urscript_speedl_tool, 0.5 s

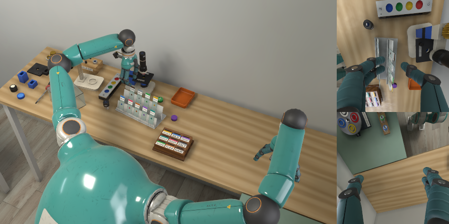R 377 1060 746, 0 100 0, -77 0 63, 126, tips 0 -75 146, 12 74 147, -12 74 147. L -165 1178 1318, 1 100 0, 53 -1 85, 34, tips 0 26 145, 12 -25 147, -12 -25 147. Base. Camera 2140, 1 73 69, 100 -1 0

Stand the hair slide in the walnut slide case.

speedl(in_tool([0.000, 0.000, 0.000, 0.00, 0.00, 0.00]), a=5) # right
rq_move(0) # right
set_thumb([0.000, 0.000, 0.000]) # right
set_index([0.000, 0.000, 0.000]) # right
set_middle([0.000, 0.000, 0.000]) # right
speedl(in_tool([0.000, 0.015, 0.033, 0.24, 0.01, 0.01]), a=5) # left
rq_move(207) # left
set_thumb([0.000, -0.012, 0.001]) # left
set_index([0.000, 0.010, 0.001]) # left
set_middle([0.000, 0.010, 0.001]) # left
set_base([0.000, 0.000, 0.000])
